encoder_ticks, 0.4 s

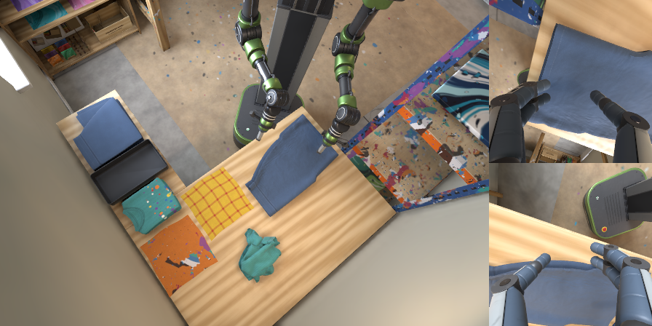R joints -33 -6 102 -30 -71 -129, 432 -51 95, -3 0 -100, -97 26 3, 60, tips 0 -39 145, 12 38 147, -12 38 146. L joints 9 -13 109 20 -66 148, 424 241 94, -8 0 -100, 93 -36 -8, 60, tips 0 39 146, 12 -38 147, -12 -38 147. Torso joints 754. Base. Camera 1020 -106 1399, -30 0 -95, -22 97 7
1672,1984,3204,1712,1240,583,60,0,-39,145,12,38,147,-12,38,146,2146,1902,3285,2270,1300,3729,60,0,39,146,12,-38,147,-12,-38,147,754,0,0,2048

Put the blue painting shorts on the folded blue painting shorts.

1573,2086,3070,1615,1144,821,60,0,-39,146,12,38,146,-12,38,146,2130,2052,3104,2356,1333,3586,61,0,40,146,12,-38,147,-12,-38,147,754,0,0,2048
